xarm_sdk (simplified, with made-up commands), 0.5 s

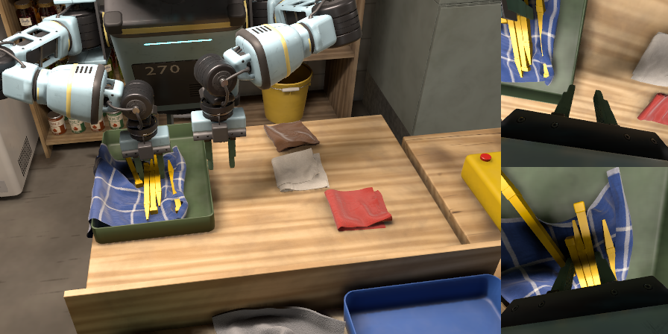R 415 -94 21, 1 2 -100, -3 100 2, 38. L 517 72 117, 8 0 -100, 1 100 0, 36. Base. Camera 1440 21 832, -78 10 -62, 14 99 -1
right.set_servo_cartesian([414.6, -93.6, 21.1, 178.7, 0.9, -178.2])
right.set_gripper_position(292)
left.set_servo_cartesian([517.4, 71.5, 116.9, 179.9, 4.6, 179.7])
left.set_gripper_position(275)
base.move(0.0, 0.0, 0.0)

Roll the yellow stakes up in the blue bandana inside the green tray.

right.set_servo_cartesian([414.8, -93.5, 30.7, 178.7, 0.8, -177.7])
right.set_gripper_position(408)
base.move(0.0, -0.2, 0.0)
